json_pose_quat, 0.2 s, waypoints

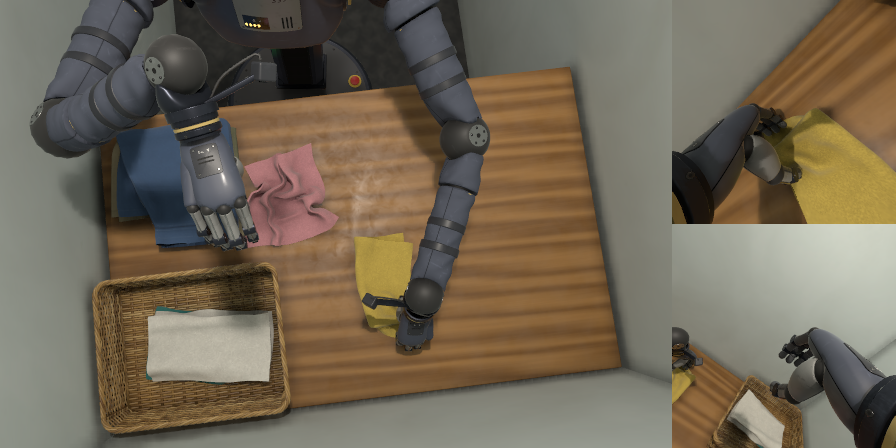R 536 6 483, 48 14 -87, 83 25 50, 40, tips 15 19 124, 21 74 126, 4 74 126, -12 75 122, -27 76 109. L 710 290 25, -20 0 -98, -98 -2 20, 69, tips 15 -4 124, 21 -89 125, 5 -88 125, -12 -90 121, -28 -91 109. Base. Camera 604 134 1169, -10 0 -100, -2 100 0
{"right": {"position": [0.536, 0.006, 0.483], "rotation": [0.154, 0.576, 0.776, 0.206], "gripper": 0.040, "thumb": [0.015, 0.019, 0.124], "index": [0.021, 0.074, 0.126], "middle": [0.004, 0.074, 0.126], "ring": [-0.012, 0.075, 0.122], "little": [-0.027, 0.076, 0.109]}, "left": {"position": [0.710, 0.290, 0.025], "rotation": [0.073, 0.711, -0.696, -0.071], "gripper": 0.069, "thumb": [0.015, -0.004, 0.124], "index": [0.021, -0.089, 0.125], "middle": [0.005, -0.088, 0.125], "ring": [-0.012, -0.090, 0.121], "little": [-0.028, -0.091, 0.109]}, "base": [0.000, 0.000, 0.000]}

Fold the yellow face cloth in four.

{"right": {"position": [0.537, 0.007, 0.482], "rotation": [0.153, 0.576, 0.776, 0.206], "thumb": [0.015, 0.019, 0.125], "middle": [0.004, 0.075, 0.126]}, "left": {"position": [0.723, 0.291, 0.022], "rotation": [0.074, 0.711, -0.696, -0.073], "gripper": 0.072, "thumb": [0.015, -0.005, 0.124], "index": [0.022, -0.091, 0.125], "middle": [0.004, -0.092, 0.126]}}
